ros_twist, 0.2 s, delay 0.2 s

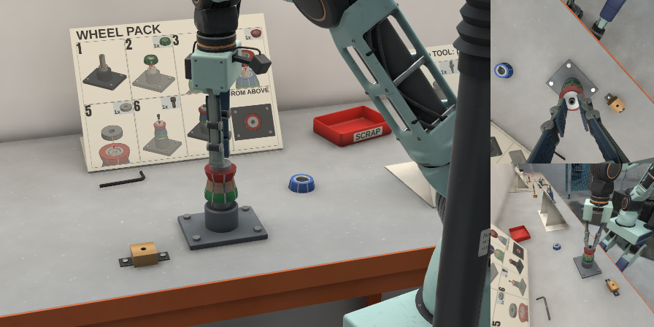R 499 149 159, 0 0 -100, -74 68 -1, 24. Camera -646 710 734, 80 -43 -43, -47 -88 -1

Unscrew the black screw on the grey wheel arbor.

twist: {linear: {x: 0.000, y: 0.001, z: -0.002}, angular: {x: 0.00, y: 0.00, z: 0.00}}
gripper: {position: 0.000}
